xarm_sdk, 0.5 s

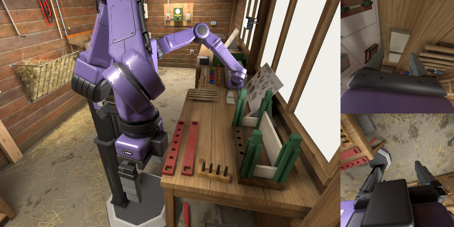R 367 -459 328, 0 0 -100, 0 -100 0, 94. L 523 546 78, -6 46 -88, -99 -13 0, 68. Base. Camera 505 -679 638, -30 80 -53, 94 34 -2
right.set_servo_cartesian([366.7, -459.2, 327.6, 180.0, 0.0, 0.0])
right.set_gripper_position(850)
left.set_servo_cartesian([522.7, 545.6, 78.0, -180.0, 27.9, -82.3])
left.set_gripper_position(618)
base.move(0.0, 0.0, 0.0)

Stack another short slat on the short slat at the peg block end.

right.set_servo_cartesian([366.5, -459.4, 327.5, 180.0, -0.1, 0.1])
left.set_servo_cartesian([519.1, 559.2, 34.5, -180.0, 27.9, -81.9])
